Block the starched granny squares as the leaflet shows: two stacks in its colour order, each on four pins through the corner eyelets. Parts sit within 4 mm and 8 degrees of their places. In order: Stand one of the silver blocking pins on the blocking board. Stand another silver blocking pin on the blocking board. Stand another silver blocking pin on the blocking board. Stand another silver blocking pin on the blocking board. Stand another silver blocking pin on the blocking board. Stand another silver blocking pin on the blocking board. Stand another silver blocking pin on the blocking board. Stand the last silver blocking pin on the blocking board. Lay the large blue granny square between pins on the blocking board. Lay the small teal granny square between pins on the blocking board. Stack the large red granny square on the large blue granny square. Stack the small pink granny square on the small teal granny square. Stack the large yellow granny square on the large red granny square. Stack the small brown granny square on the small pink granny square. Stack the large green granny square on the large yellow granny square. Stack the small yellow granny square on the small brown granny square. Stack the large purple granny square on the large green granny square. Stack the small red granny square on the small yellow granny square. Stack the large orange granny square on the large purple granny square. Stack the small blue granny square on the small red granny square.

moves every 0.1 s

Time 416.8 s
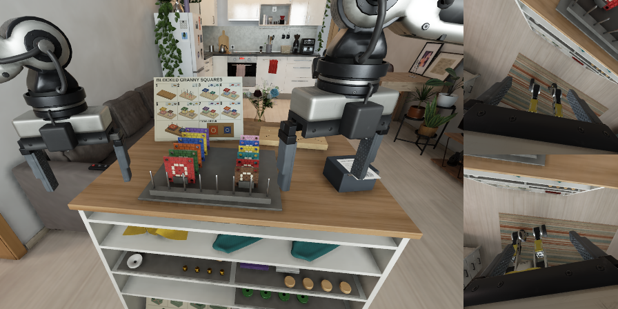C530 R535551315500600500597500523110e603509293 L440563329500600500597500523110e399521271 E487530

hold
B500500497
B500500489
B500500478
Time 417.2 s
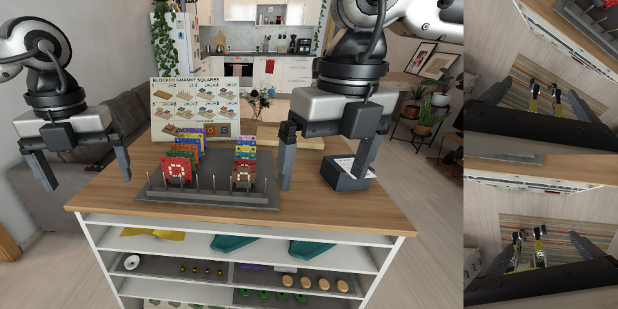C530 R535551315500600500597500523110e602509294 L440563329500600500597500523110e398521271 E487530

R501500500 B500500468
L501500500 B500500458
L501500501 B500500449
R501500500 B500500441
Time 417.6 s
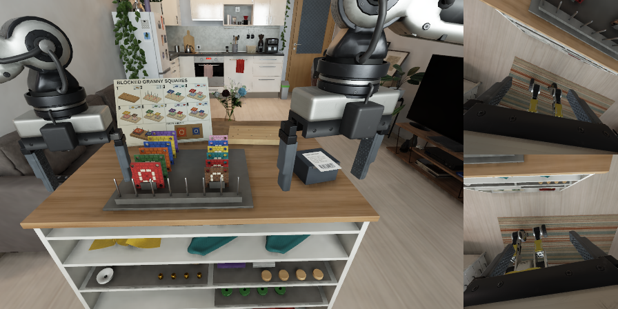C530 R535551315500600500597500523110e601509295 L440563329500600500597500523110e398521269 E487530

L501500500 B500500434
B500500429
L501500500 B500500425
B500500423
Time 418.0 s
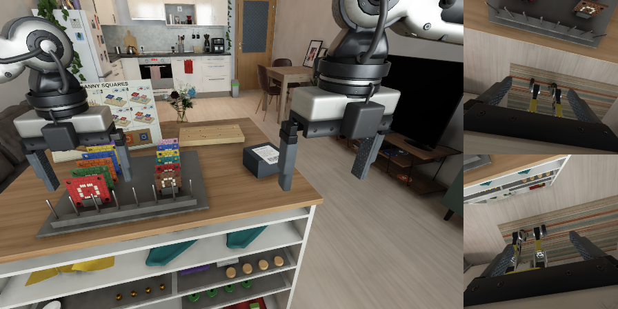C530 R536551315500600500597500523110e601509296 L441563329500600500597500523110e397521269 E487530

B500500422
B500500423
R500500499 B500500425
B500500429
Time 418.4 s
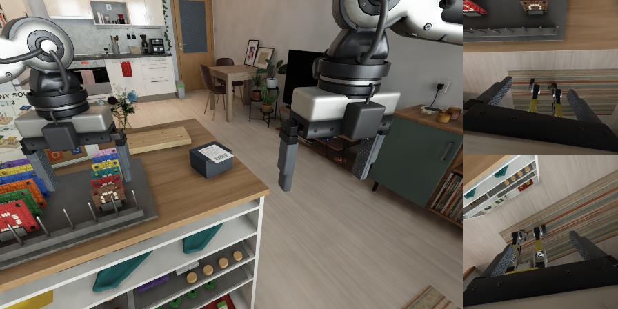C530 R536551315500600500597500523110e603509293 L441563329500600500597500523110e399521272 E487530

B500500434
B500500440
B500500448
L499500500 B500500457
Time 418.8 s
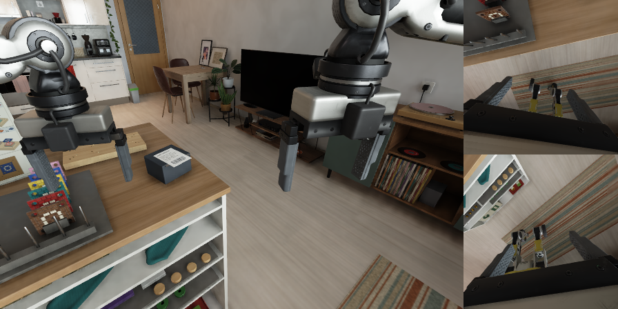C530 R535551315500600500597500523110e602509295 L441563329500600500597500523110e398521270 E487530

B500500467
R499500501 L499500499 B500500477
L499500499 B500500488
R499500500
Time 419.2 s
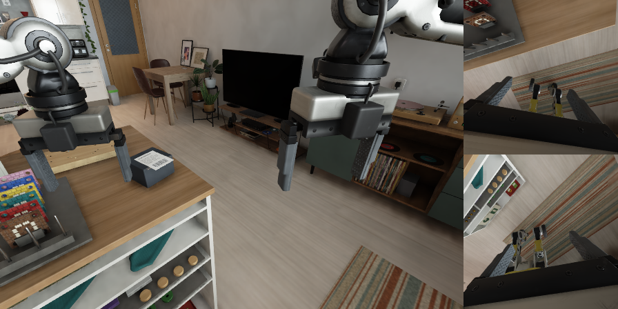C530 R535551315500600500597500523110e603509293 L440563329500600500597500523110e399521271 E487530

L499500500
hold
hold
hold
B503500500
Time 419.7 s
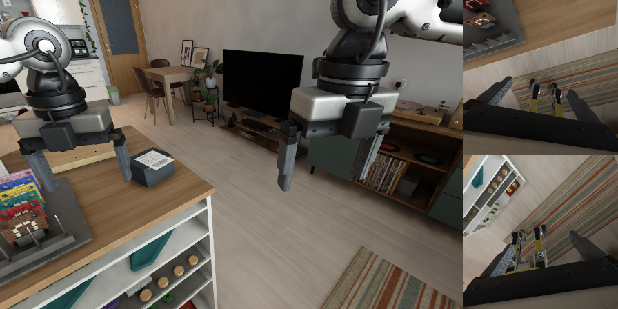C530 R535551315500600500597500523110e603509293 L440563329500600500597500523110e399521271 E487530

B511500500
B522500500
B534500501
B545500501
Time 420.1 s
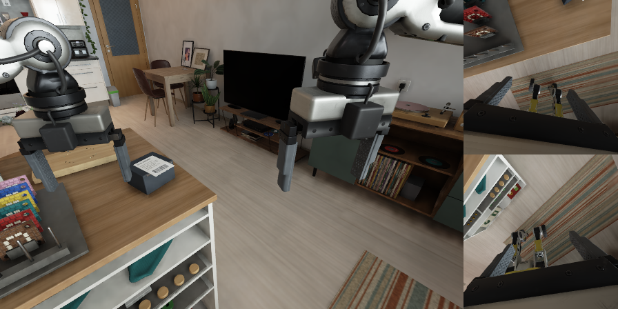C530 R535551315500600500597500523110e603509291 L440563329500600500597500523110e399521269 E487530

B553500501
B558500500
B562500500
B564500501
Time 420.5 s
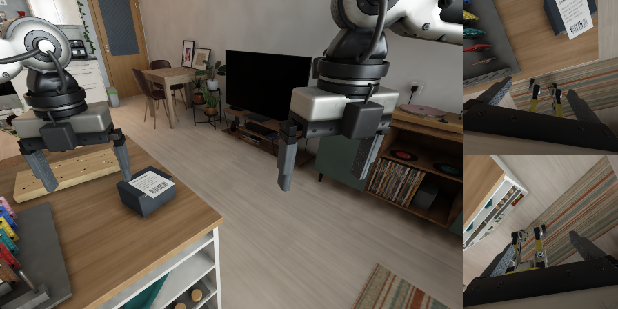C530 R535551315500600500597500523110e604509290 L440563329500600500597500523110e399521268 E487530

B564500501
B561500501
B556500501
B549500501
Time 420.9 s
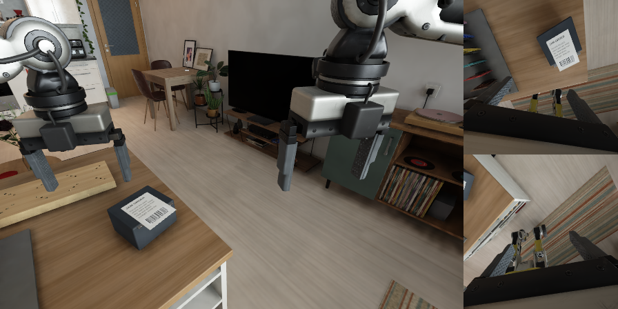C530 R535551315500600500597500523110e603509290 L440563329500600500597500523110e399521269 E487530

B541500500
B530500500
B519500500
hold
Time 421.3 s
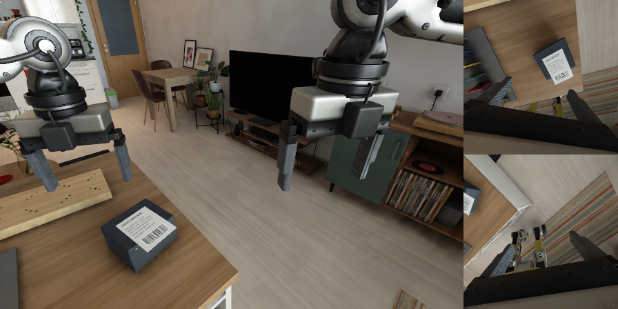C530 R535551315500600500597500523110e603509292 L440563329500600500597500523110e399521271 E487530

hold
hold
hold
hold
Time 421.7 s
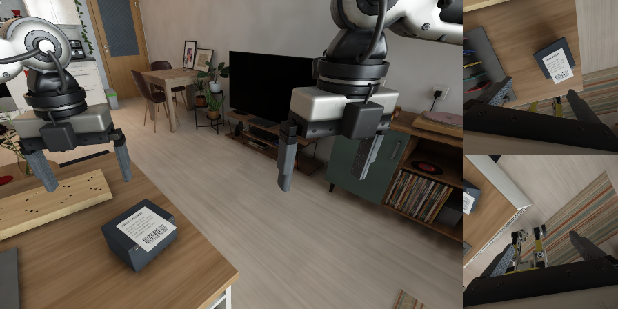C530 R535551315500600500597500523110e603509293 L440563329500600500597500523110e399521272 E487530

hold
hold
hold
B500500503
B500500510
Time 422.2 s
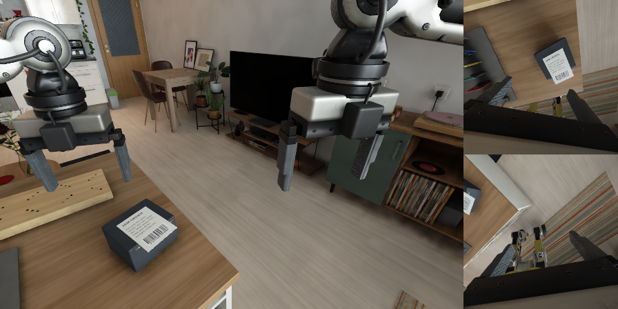C530 R535551315500600500597500523110e603509293 L440563329500600500597500523110e399521272 E487530

B500500517
B500500524
B500500530
R499500500 B500500537
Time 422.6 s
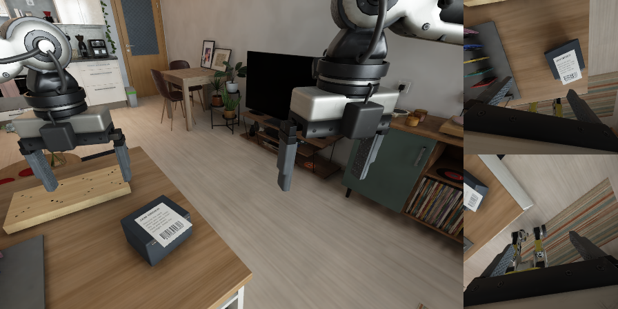C530 R535551315500600500597500523110e604509292 L440563329500600500597500523110e399521273 E487530

L499500499 B500500543
B500500549
B500500554
B500500559
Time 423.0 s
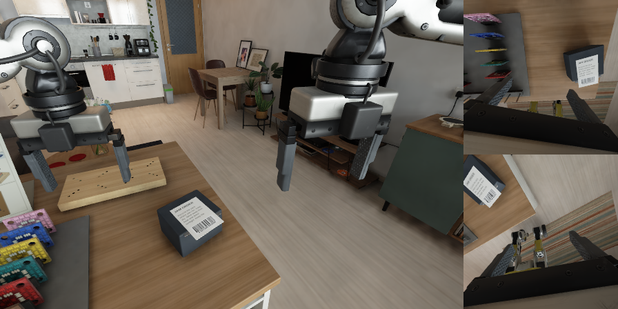C530 R535551315500600500597500523110e604509291 L440563329500600500597500523110e399521274 E487530

B500500564
B500500569
R499500500 L499500500 B500500572
B500500575
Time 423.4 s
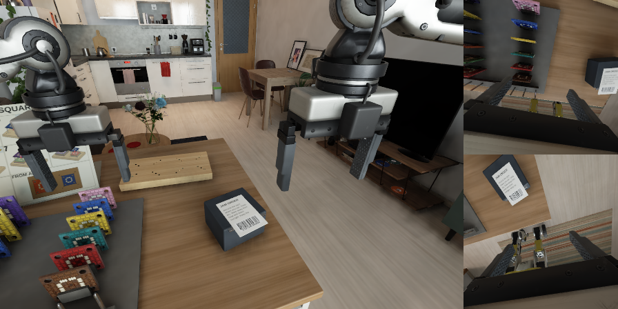C530 R535551315500600500597500523110e605509291 L440563329500600500597500523110e400521274 E487530

B500500578
B500500581
B500500582
B500500583
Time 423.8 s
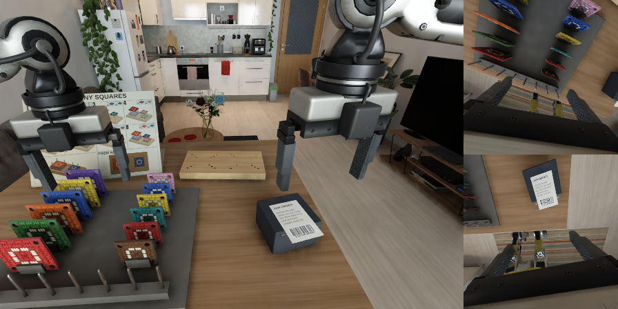C530 R535551315500600500597500523110e605509290 L440563329500600500597500523110e400521274 E487530

B500500583
B500500583
B500500582
B500500581
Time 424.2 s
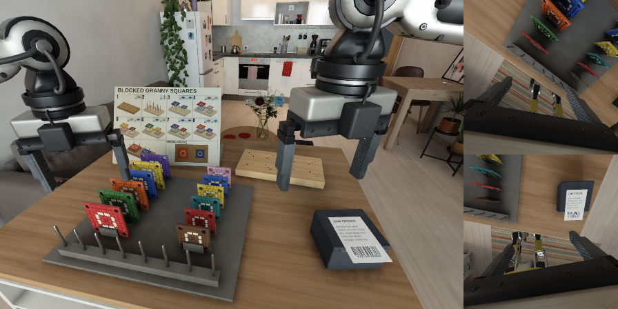C530 R535551315500600500597500523110e605509290 L440563329500600500597500523110e400521274 E487530

B500500579
B500500577
B500500574
B500500570
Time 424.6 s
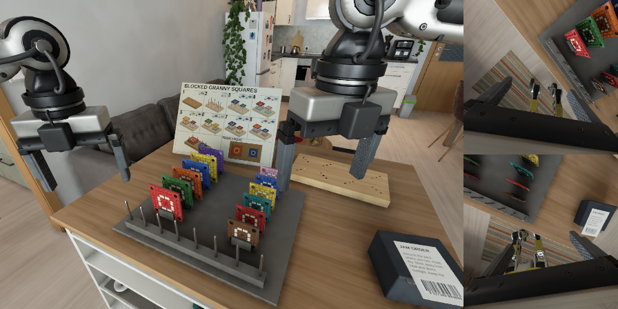C530 R535551315500600500597500523110e602509293 L440563329500600500597500523110e398521271 E487530

B500500566
B500500562
B500500557
B500500551
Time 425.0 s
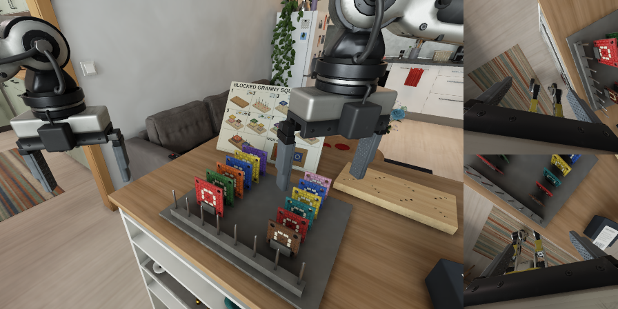C530 R535551315500600500597500523110e604509292 L440563329500600500597500523110e399521273 E487530

R501500500 L501500500 B500500546
B500500540
B500500533
B500500527
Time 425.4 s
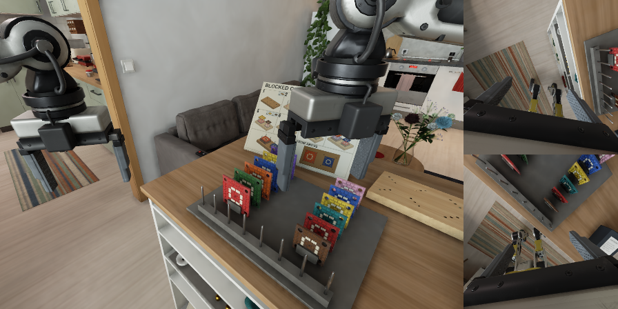C530 R535551315500600500597500523110e603509292 L440563329500600500597500523110e399521272 E487530

B500500520
B500500513
R501500500 L501500501 B500500506
hold
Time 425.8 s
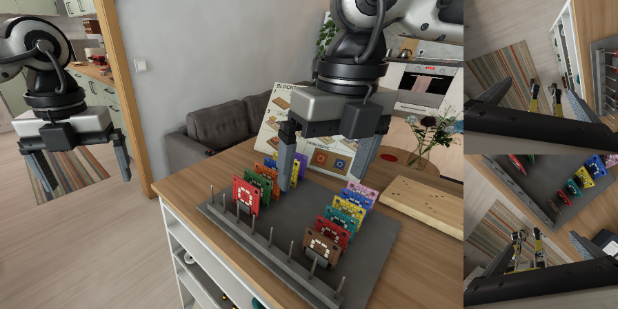C530 R535551315500600500597500523110e603509293 L440563329500600500597500523110e399521271 E487530

hold
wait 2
E496500
E477503
E446506
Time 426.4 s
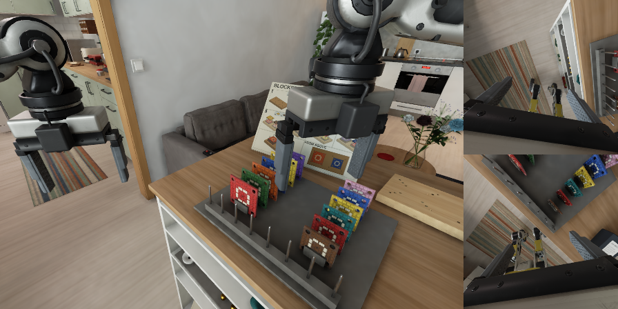C530 R534551316500600500597500524110e602509294 L439563328500600500597500524110e398521270 E486530

E413510
E390512
E384513
E397511
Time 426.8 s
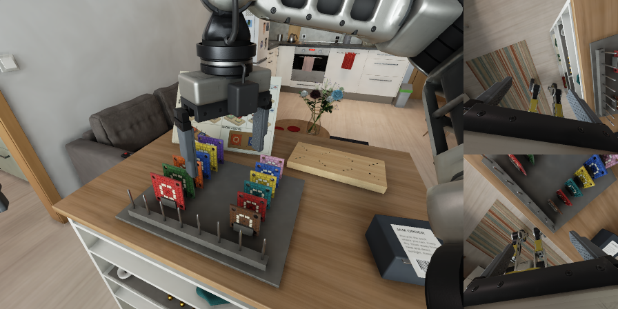C533 R495550321500600500578500562110e565508330 L403562293500600500578500562110e390520223 E461533

E426508
hold
hold
hold
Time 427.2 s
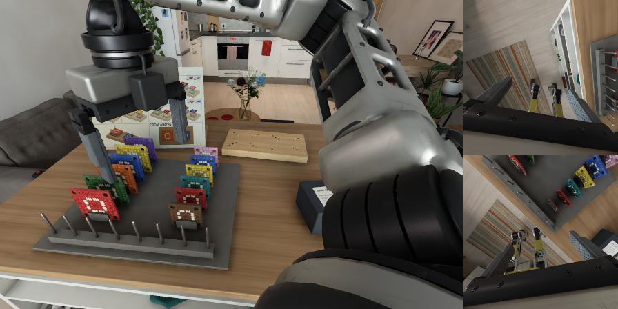C534 R472550317500600500560500580110e538508343 L391561266500600500560500580110e395519195 E447534

hold
hold
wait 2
R503506500501503500500 L502500493
R505512500503507500500 L503499483
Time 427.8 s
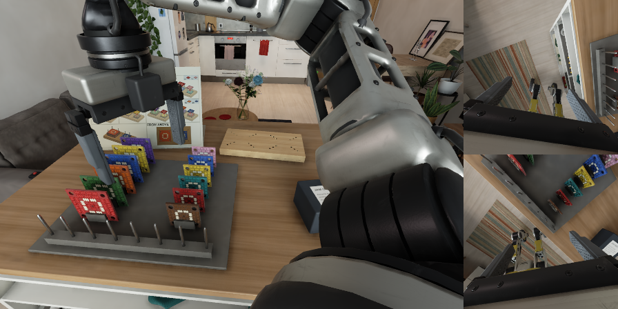C534 R472551316500600501561499579110e538508343 L391561264500600500560500580110e396520193 E447534

R506515500506514501500 L506498468
R506516501509521501500 L508498456
R507515501510524501500 L510498449
R507515501510524500500 L511498447
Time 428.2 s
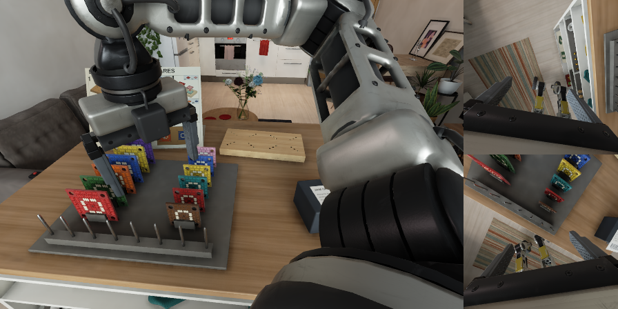C534 R474557317500599511578493562110e538508343 L393560250500600500560500580110e395521176 E447534

R507515502510524500500e494492497 L511498446
R507515502510524501460e493491496 L510498445
R507514501510524501460e490492497 L511497445
R508514500510524501460e487493497 L511497446
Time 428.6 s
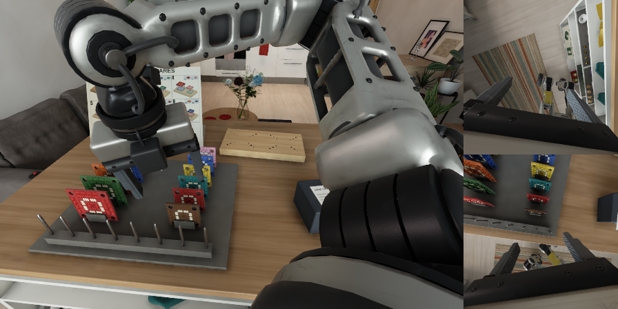C534 R478564317507596526596487524072e535505342 L399559223499600501560500580110e401525154 E447534

R508515501510523501460e486494497 L510498448
R508515501509523501463e484495496 L509498451
R508515500509524501500e482495496 L507499463
R507514500510524501500e480495495 L505499477
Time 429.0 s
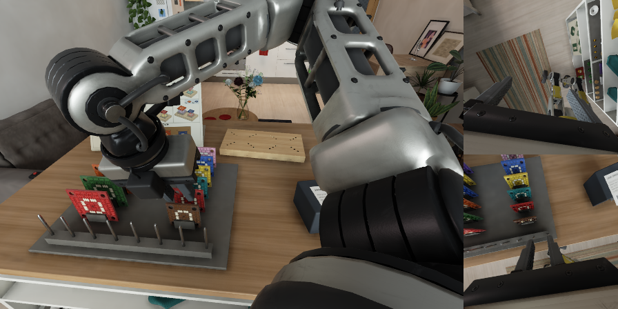C534 R481570318516593535599487492026e528502340 L402559204499600501560500580110e412531137 E447534

R507515501510524500500e479497495 L502499490
R508515500510524500500e479499496
R508514500510524501500e480500496
R507515499510524501500e481500497 L500500500
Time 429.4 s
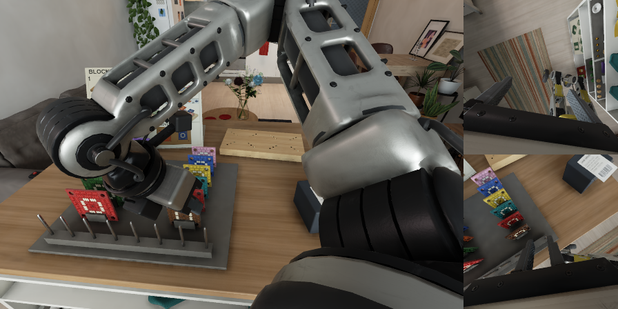C534 R485577318531586541587493451026e519501338 L403558200500600500560500580110e414532135 E447534

R507519499509522501500e480504497
R507521499507519501500
R506520499504511501500
R503516499
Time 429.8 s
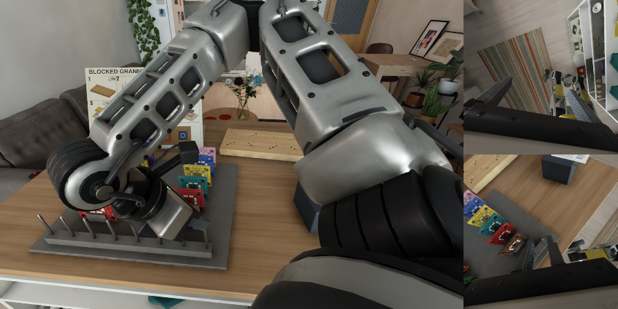C534 R488585317541582540571499429026e511504338 L403559200500600500560500580110e414532135 E447534

R501509499500500500500
hold
R500500500
hold
hold
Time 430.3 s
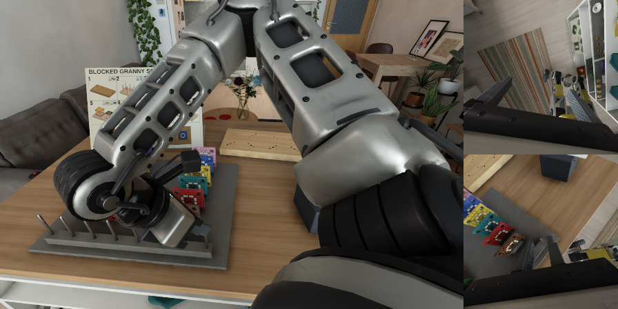C534 R488588317541582540570500429026e510506338 L403559200500600500560500580110e414532135 E447534

hold
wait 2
R502506502
R504513504
R506521506
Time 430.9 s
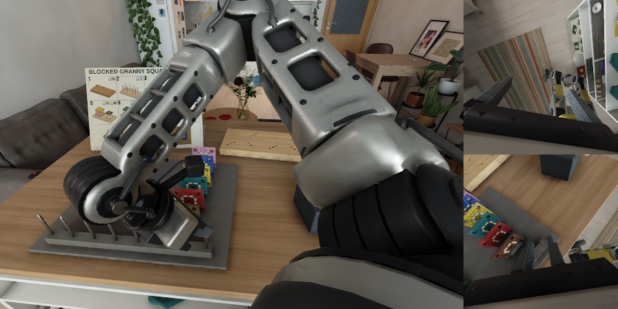C534 R489592318541582540570500429026e510507339 L403559200500600500560500580110e414532135 E447534

R506525507e500523510
R505522505e501523510
R504516504
R502508502
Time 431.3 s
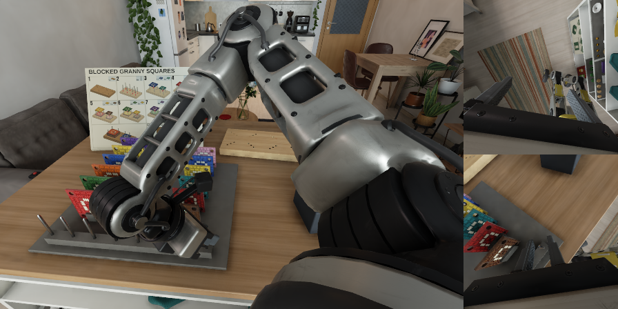C534 R491601320541582540570500429026e510515342 L403559200500600500560500580110e414532135 E447534

hold
hold
R500500500500500500474
hold
hold
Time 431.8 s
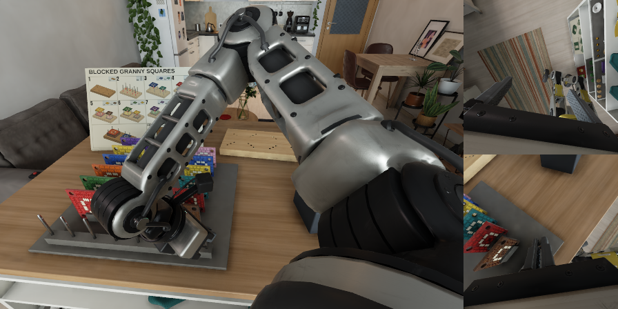C534 R491601321541582540570500429005e510516342 L403559200500600500560500580110e414532135 E447534

hold
hold
hold
R500493499
R501484501
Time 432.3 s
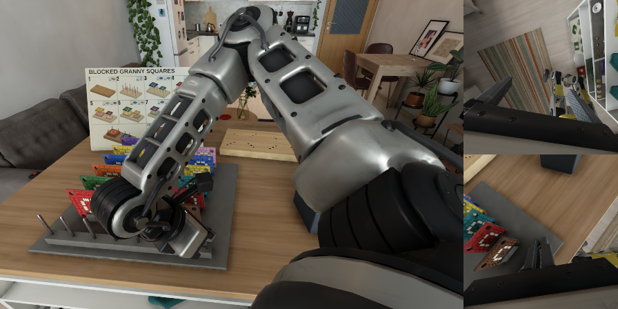C534 R491600320541582540570500429005e510515342 L403559200500600500560500580110e414532135 E447534

R504475506
R508470514
R516474527
R524482538501499499500
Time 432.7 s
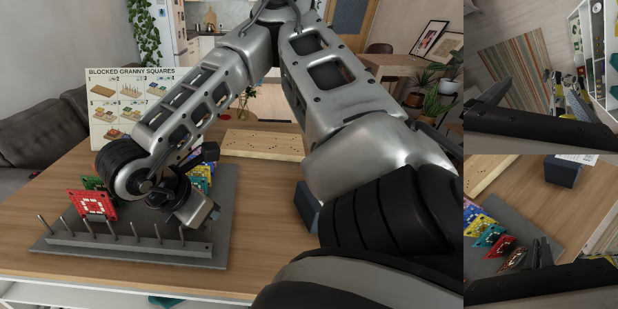C534 R495588327540582540570500429005e525510344 L403559200500600500560500580110e414532135 E447534

R528491544
R528496546500499500500e561523503
R528499546500498500500e560535500
R529500546e556543496
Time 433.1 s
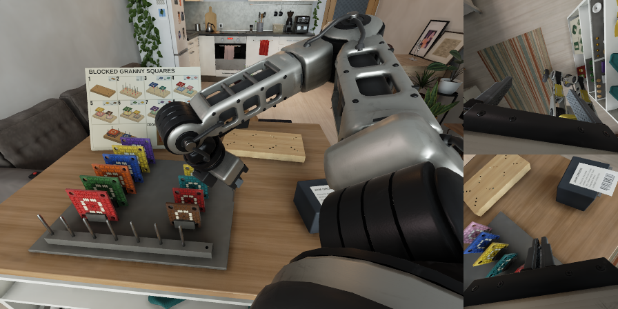C534 R506586344540583540571500430005e552520345 L403559200500600500560500580110e414532135 E447534

R529501547501499499500e549541491
R529501547501499499500e541535488
R528500547502498499500e534528486
R529500547
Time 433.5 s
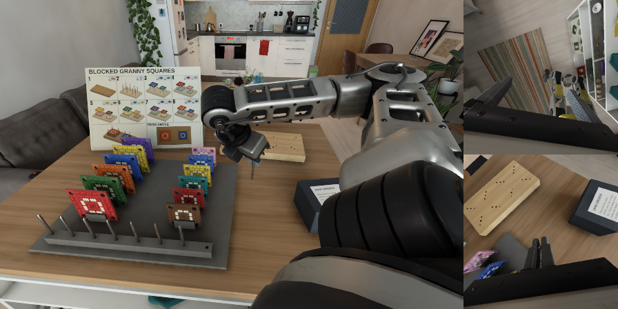C534 R520586366539582541573500432005e570536340 L403558200500600500560500580110e414532135 E447534

R528500547501498500500
R528499547
R529499547
R529500547501498499500
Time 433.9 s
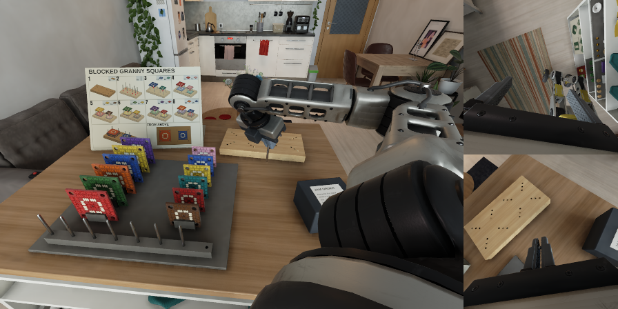C534 R532586387538582542574500433005e578542335 L403558200500600500560500580110e413532135 E447534

R528500547
R528500547501498500500
R527499547
R528499548501498500500
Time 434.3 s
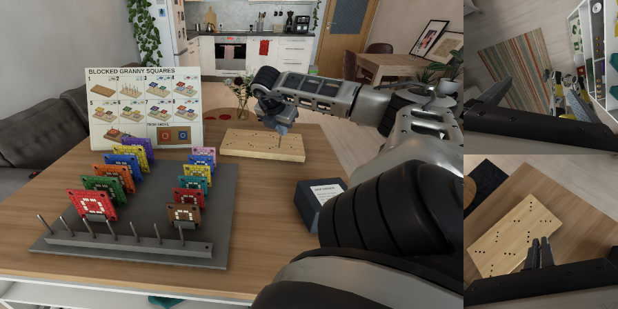C534 R543586404537582542575500434005e578541335 L403558200500600500560500580110e414532135 E447534

R527501547
R526503545
R524507542
R521512537501499500500
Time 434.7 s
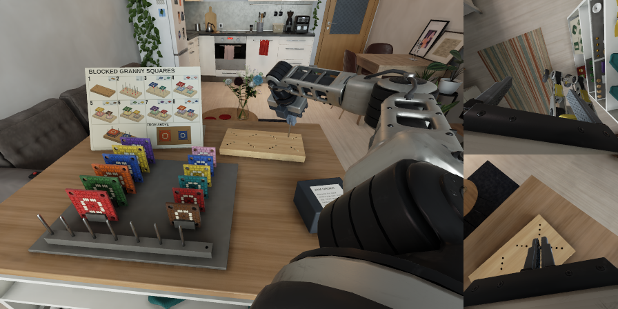C534 R555587424537582543576500435005e572538339 L403558200500600500560500580110e414532135 E447534

R514514525
R506513513
R501508505
R500503502
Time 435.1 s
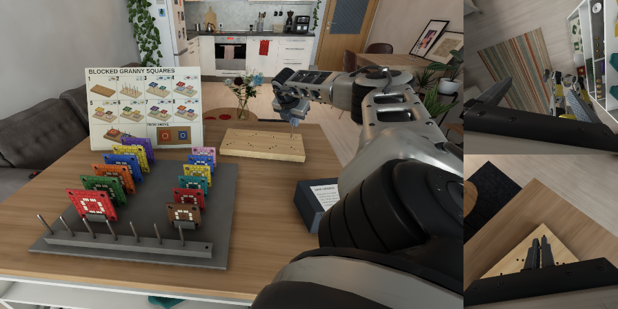C534 R561593433537582544577500436005e567536342 L403558200500600500560500580110e414532135 E447534

hold
hold
hold
R499500500
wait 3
R500501501
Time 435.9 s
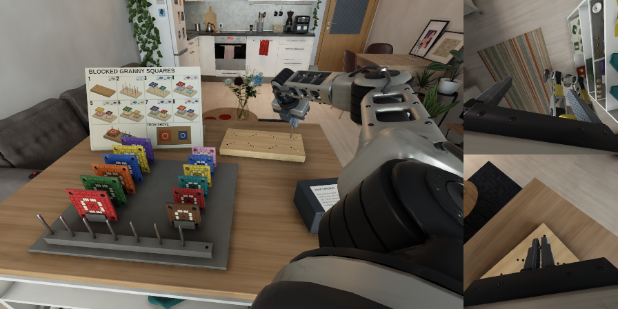C534 R561593433536582544577500436005e566536342 L403558200500600500560500580110e413532135 E447534

R501502503
R501504503
R500505501
R500505500
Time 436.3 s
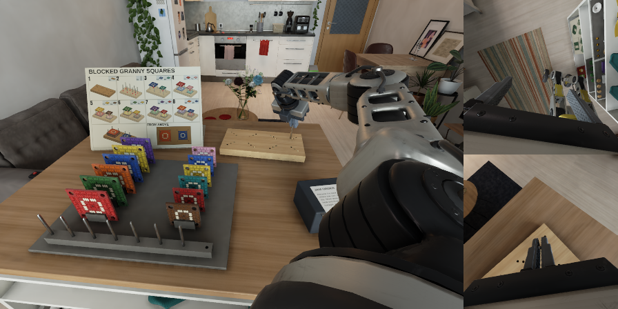C534 R561595434537582544577500436005e565536343 L403558200500600500560500580110e414532135 E447534

R500505500
R500505500
R500506500
R500506500
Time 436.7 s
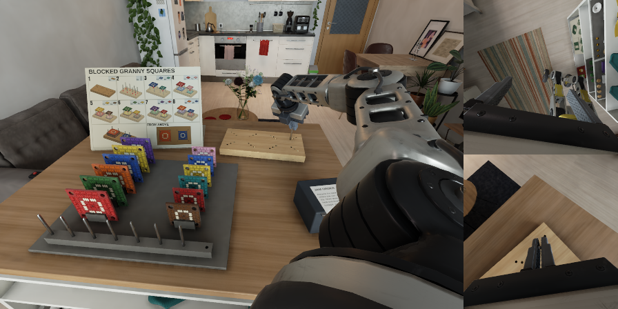C534 R561597434537582544577500436005e564537343 L403558200500600500560500580110e413532135 E447534

R500505500
R500505500
R500505500
R500504500
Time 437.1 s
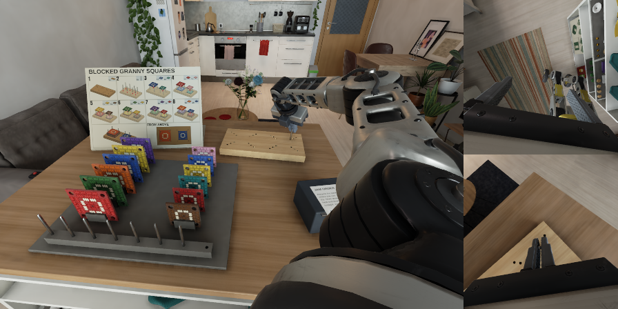C534 R561600434536582544577500436005e564537343 L403558200500600500560500580110e413532135 E447534

R500502500
hold
hold
R500500500500500500521
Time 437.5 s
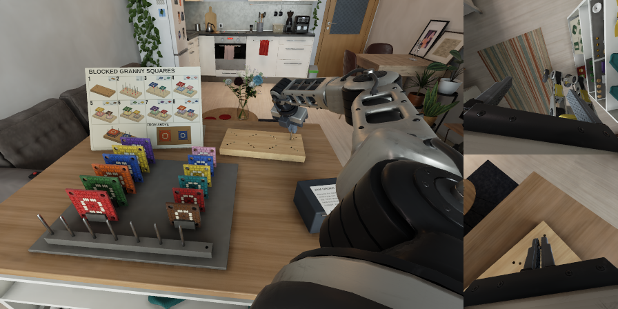C534 R561600434537582544577500436005e564537343 L403558200500600500560500580110e413532135 E447534

hold
hold
hold
hold
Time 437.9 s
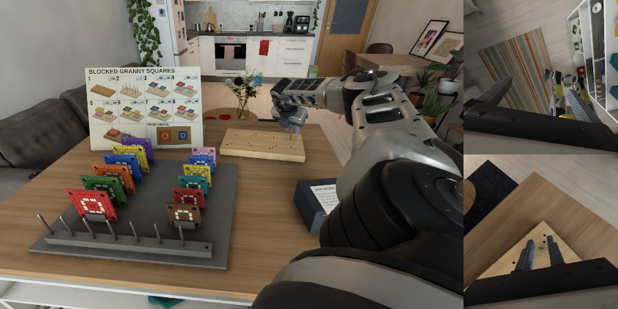C534 R561600434537582544577500436026e564537343 L403558200500600500560500580110e413532135 E447534

hold
hold
R498494497
R494487493
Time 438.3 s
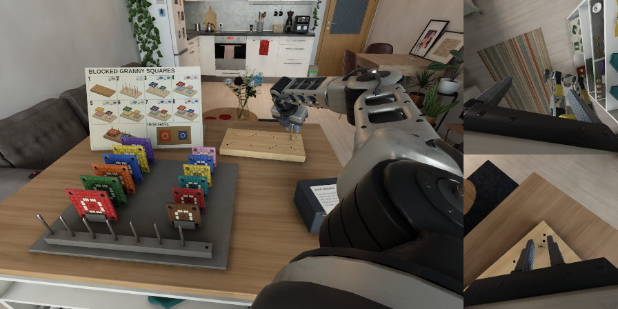C534 R560598433537582544577500436026e565537343 L403558200500600500560500580110e414532135 E447534

R487481483
R479480472500499500500
R473485464
R470492459500498499500
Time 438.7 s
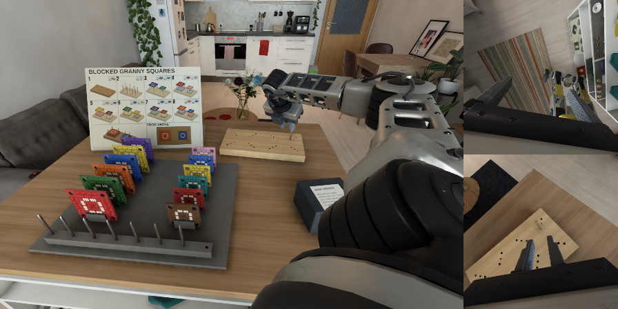C534 R552591422536582545578501437026e573539339 L403558200500600500560500580110e413532135 E447534

R469497457500497499500
R469499456500497500500
R468500456499497500500
R468500456499497500500
